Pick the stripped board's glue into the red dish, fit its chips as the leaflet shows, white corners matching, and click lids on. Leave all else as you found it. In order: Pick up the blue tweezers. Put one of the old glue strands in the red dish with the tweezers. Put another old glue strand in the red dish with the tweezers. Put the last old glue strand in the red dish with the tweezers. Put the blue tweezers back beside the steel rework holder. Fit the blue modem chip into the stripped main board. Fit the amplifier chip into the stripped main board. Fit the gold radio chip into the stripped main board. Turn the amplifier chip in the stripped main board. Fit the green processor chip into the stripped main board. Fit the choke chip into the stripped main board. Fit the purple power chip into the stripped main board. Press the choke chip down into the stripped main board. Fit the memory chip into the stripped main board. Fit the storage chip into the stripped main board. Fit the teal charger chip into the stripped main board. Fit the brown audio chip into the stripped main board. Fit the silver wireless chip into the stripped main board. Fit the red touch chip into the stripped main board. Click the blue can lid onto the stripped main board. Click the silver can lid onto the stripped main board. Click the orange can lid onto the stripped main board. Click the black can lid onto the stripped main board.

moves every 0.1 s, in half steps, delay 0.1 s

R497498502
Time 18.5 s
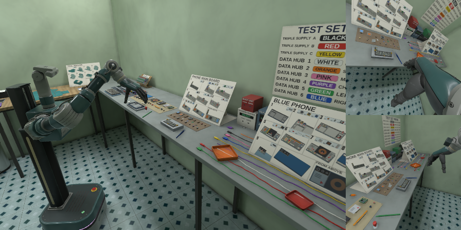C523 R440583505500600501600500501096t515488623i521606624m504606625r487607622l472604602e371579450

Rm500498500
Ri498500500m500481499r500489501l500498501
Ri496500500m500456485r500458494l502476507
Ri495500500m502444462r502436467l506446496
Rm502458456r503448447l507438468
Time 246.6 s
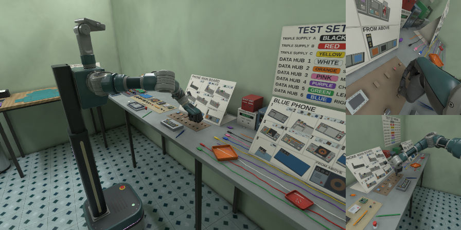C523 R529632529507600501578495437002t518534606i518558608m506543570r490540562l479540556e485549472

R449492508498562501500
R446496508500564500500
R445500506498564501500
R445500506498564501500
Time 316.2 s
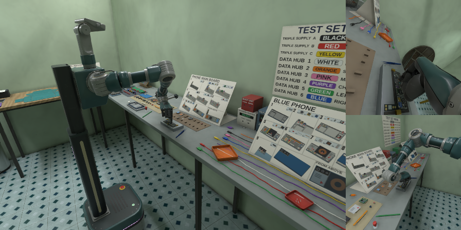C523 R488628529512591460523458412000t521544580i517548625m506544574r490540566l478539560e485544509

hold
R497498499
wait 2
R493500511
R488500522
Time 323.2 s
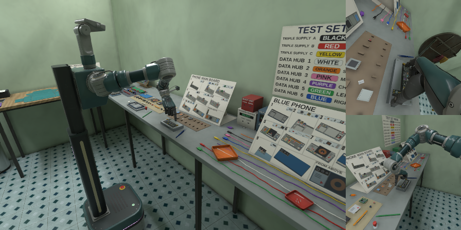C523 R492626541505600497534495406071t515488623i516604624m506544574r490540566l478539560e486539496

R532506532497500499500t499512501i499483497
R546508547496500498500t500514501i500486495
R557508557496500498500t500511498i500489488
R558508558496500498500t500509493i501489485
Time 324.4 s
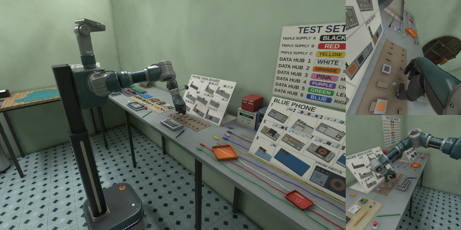C523 R509628556506600493534492406015t517526606i517567608m506544574r490540566l478539560e484544512

Rt500501500i500497500l501500500
Rm500500501
Rt501504500r499500500
Rt500503500i500498500r499500500
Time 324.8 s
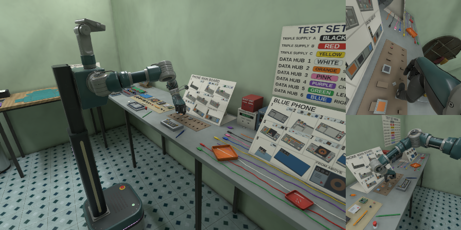C523 R509628556506600493534492406013t517527606i518565608m506543574r491540566l479539560e484544512

R498502501t501508497i502492497m500500498r499500498l500501498
R499510503t500501500i500499500m500500501r500499500l500501500
R499518503t500500501i499502500m500500501r500500501
R501526502497500499500i499505502r500500501l500500501
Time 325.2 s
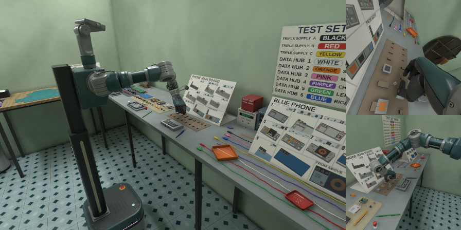C523 R509631557506600493534492406008t517530606i518562607m506543574r490540566l479540559e484546513

R501526502
R498524501
R498514501
hold
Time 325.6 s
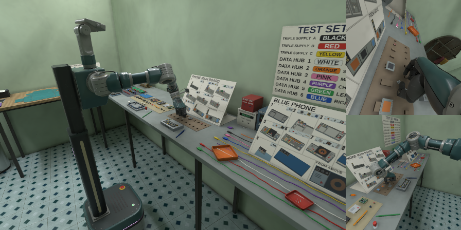C523 R510635557506600492534491406010t517529607i518565608m506543574r490540566l479540560e483549515

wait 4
R497498502
hold
hold
hold
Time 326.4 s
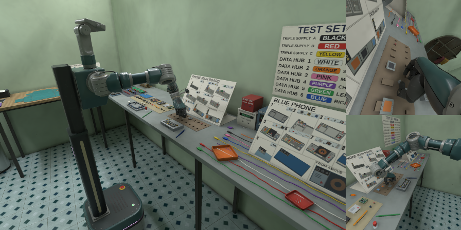C523 R510635557506600492534491406010t517529607i518565608m506543574r490540566l479540560e483549515

R497506499
R496512500
R496514500502500499500
R496512500
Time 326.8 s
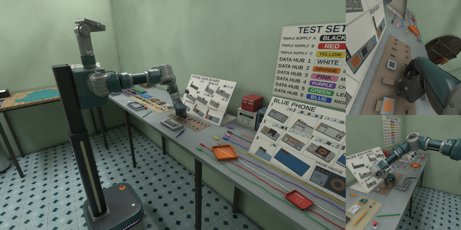C523 R509637557506600492534491406010t517529607i518565608m506543574r490540566l479540560e483550515

R497510499
R497506499
R501502497
R500502493t501500500
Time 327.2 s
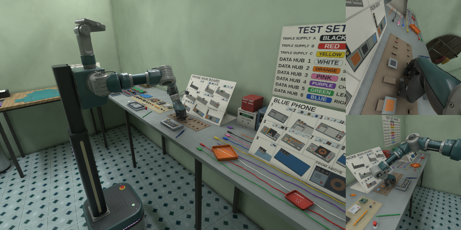C523 R509639557506600493534491406010t517529607i518565608m506543574r490540566l479540560e483551515

R503502489
R501500487t501500500
R503500489
R501500490
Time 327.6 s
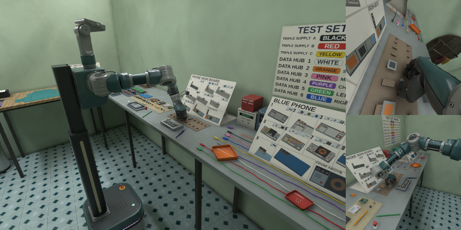C523 R510639555506600493534492406010t518529606i518565608m506543574r490540566l479540560e484551514

R501500490
R501500490
R501500490
R501500490t499500500
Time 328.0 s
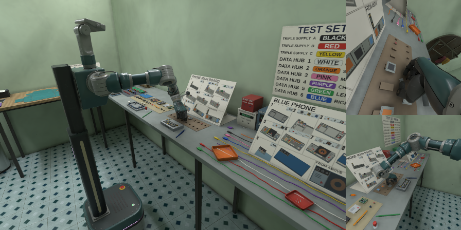C523 R511639553506600493534491406010t518529606i518565608m506543574r490540566l479540560e484550512

R500494496
R497488499503500501500
R492484503504500502500
R490482499506500501500
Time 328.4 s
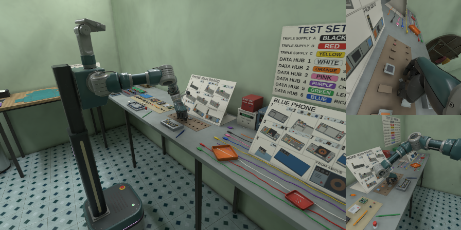C523 R511637553506600495534493406010t517529606i518565608m506543574r490540566l479540560e485549510

R488486500e500486493
R489490502e499488498
R492494503
hold
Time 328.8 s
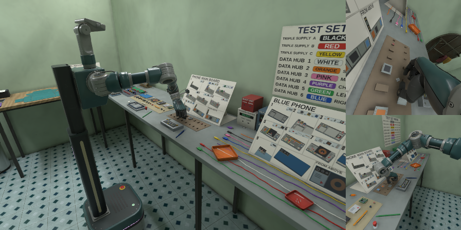C523 R510635553506600496534495406010t517529606i518565608m506543574r490540566l479540560e485547509

hold
R496496500500492500500t500503500i500497500
R497492499500482500500t500505500i500495500
R497492499500472500500
R500494500500466500500t500501500i500499499
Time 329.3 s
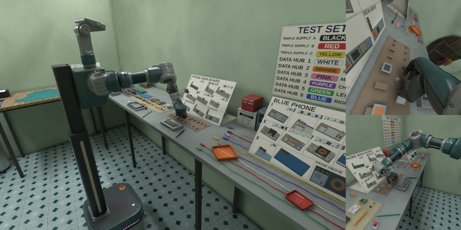C523 R509635553506600496539495408007t517532606i518563608m506543574r490540566l479540560e485546508

R500496500500462500500t501503498i501495497m500500499r500500499l500500499e504496476
R502498499500462500500t500498500i500499500m500501500r501500500l500499500e506506468
R500500500500462500500t500500499i500498499m500500499r500500499
R502500499500464500500t501506497i501493497m500500498r500501498l501500498
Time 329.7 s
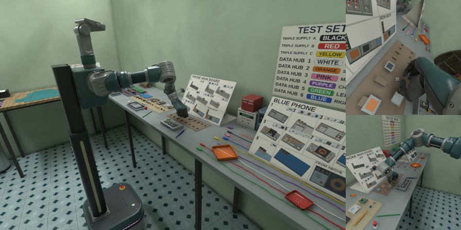C523 R510634553506600498561494421001t518535605i518558607m506543574r490540566l478539559e486545504

R500500500500464500500t501500500i500499500m500500501r499500500l501500500e504504469
R500500500502464499500t501504499i501496499m500500499r500500499l501501499e506514456
R500500500502462499500t499497503i499504503m500500502r500500502l500500501
R502500499500462500500r500500501l500500501
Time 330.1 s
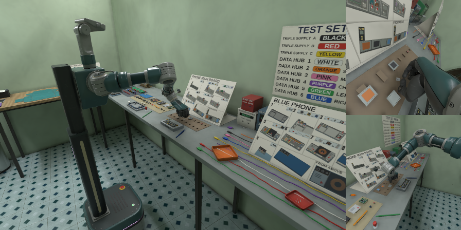C523 R511634553507600500581495442000t518537605i519556606m506543573r490540565l479539559e487546495

R501500502500462500500e502506461
R500504500500464500500e502516458
R500508500502474499500i500501500
R500510500502482499500
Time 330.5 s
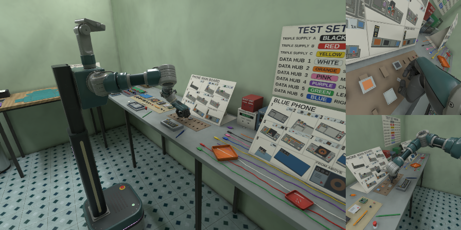C523 R511635552506600501593494465002t517534607i518559608m506543575r490540566l479539560e487547488

hold
hold
hold
hold
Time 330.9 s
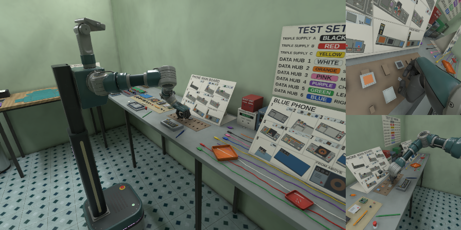C523 R512636553507600502595494470002t517534607i518559608m506543575r490540566l479539560e487547488

R498508504
R499516506501502502500
R499520506
R499514503
hold
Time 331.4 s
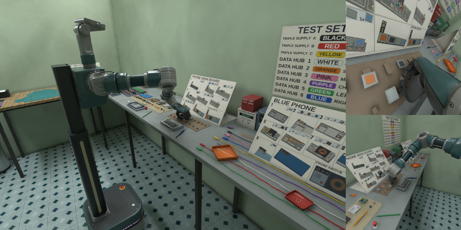C523 R512639553506600502595495469002t517534606i518559608m506543575r490540566l479539560e487549489

R497506499
Rt501500500
Rt501504500i501495500
Ri500495500
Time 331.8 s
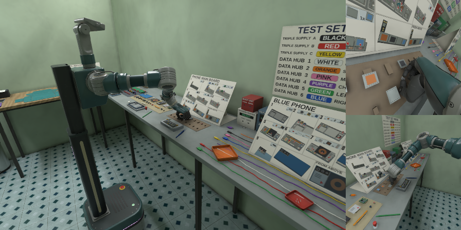C523 R512639554506600503595495469001t517535606i519558608m506543575r490540566l479539560e487549489

hold
Rt500499500i499500500
Rt501501499i501498499m500500498r500500498l500500498
Rm500500497r500500497
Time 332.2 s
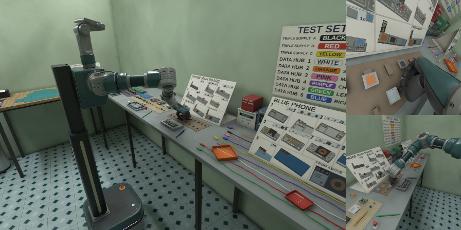C523 R512639554506600503595495469000t517536605i519556607m506543574r490540566l479539559e487549489

Ri501497499m500500497l501500497
Rm500500497r500500497
Rm500500497r500500497l501501498
hold
Rm500500497r500501498l500501498
hold
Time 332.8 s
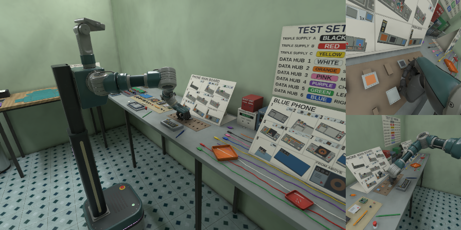C523 R512639553506600503595495469000t518536605i519556607m506543568r490541560l479540555e487549489

hold
R494496499i500498500m500501499r500501499
R494490499t500501500
R497480499i500499500m500500501r500500501
R497476499l500500501
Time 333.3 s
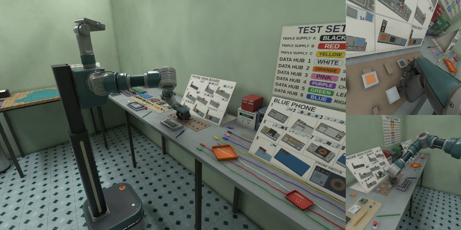C523 R512639553506600502595495469000t518536606i519556608m506544567r490541560l479540554e487549489

R497482499i500499499m500500502
Rm500500502r500500501
R498498501r500500501l501499501
hold
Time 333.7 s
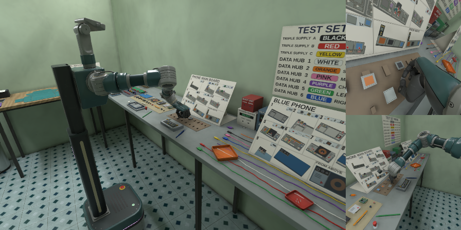C523 R512636553506600502595495469000t518536606i519556608m506544569r490541561l478540555e487547488

Rm500500501r500500501
R496492500l500500501
R496480500
R492472491500490500500
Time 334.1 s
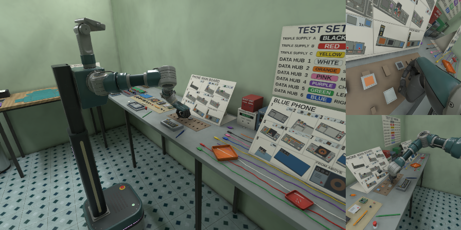C523 R512635553506600502595495469000t518536606i519556608m506544570r490541562l479539556e487547487

R483474473500474500500
R475484457500464500500e490498419
R471494450500460500500e485514404
R471500450500458500500e479516402
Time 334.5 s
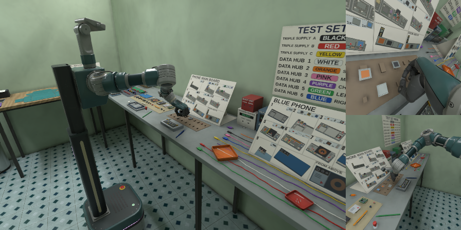C523 R509631547506600503599495486000t518536606i519556608m506544570r490541562l479540557e485546473

R469500451499458498500e472522399
R469498451499458498500e464524397
R469500451498460501500e457530397
R471498450500460500500e448526398
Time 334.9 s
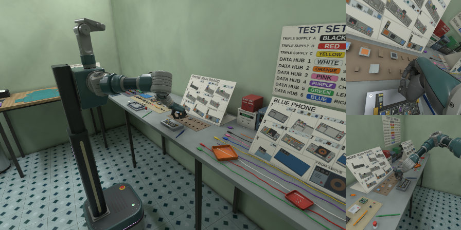C523 R504631538505600503599494512000t518536606i519556608m506544570r490541562l479540557e480549458

R469500451500460500500e442528400
R471500454500462500500e435522411
R475502459500464500500
R481504469500474500500
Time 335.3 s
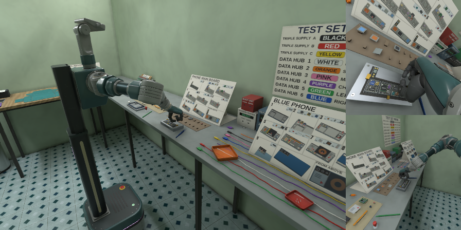C523 R498631527504600504591495542000t518536606i519556608m506544570r490541562l479540557e467554435

R487508482500486500500
R493510493
Rm500500501r500500501
hold
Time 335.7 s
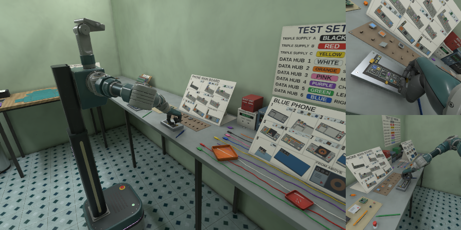C523 R496633523504600504586495550000t518536606i519556608m506544570r490541562l479540557e464555432

hold
R497502499
R497504499
hold
Ri500499500
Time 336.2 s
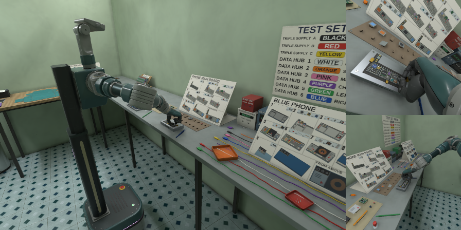C523 R496634523504600504587495550000t518536606i519556608m506544571r490541563l479540557e464555432

Rt500501500
Rt500499500i500501500
Rt500498500i500502500
Rt500497500i500503500
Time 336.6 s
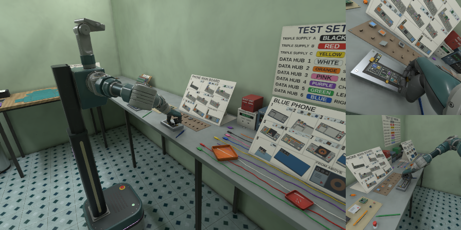C523 R496634523504600504587495550000t518536606i519556608m506544571r490541563l479540557e464555432

Ri499504500m500500501r500500501l500500501
Rm500500502r500500502l500500502
Rm500500503
hold
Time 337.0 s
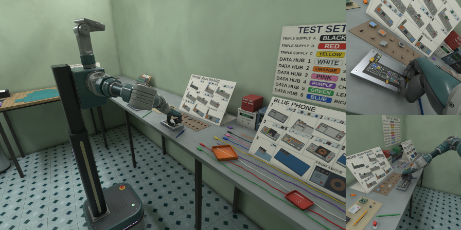C523 R496634523504600504587495550004t518533606i518561608m506544573r490541565l478539559e464555432

Rr500499501l500500501
hold
R499492498
R500486496
R500486496
R497494499
